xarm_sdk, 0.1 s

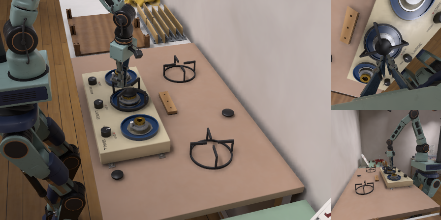R 371 -63 144, -8 8 -99, -70 -72 0, 6. Base. Camera 181 -1383 966, 22 78 -59, 96 -26 0
arm.set_servo_cartesian([370.8, -62.8, 144.2, -179.8, 6.2, -44.3])
arm.set_gripper_position(40)
base.move(0.0, 0.0, 0.0)

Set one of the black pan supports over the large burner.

arm.set_servo_cartesian([371.2, -63.7, 140.3, -179.9, 6.1, -44.3])
arm.set_gripper_position(0)
base.move(0.0, -0.2, 0.0)
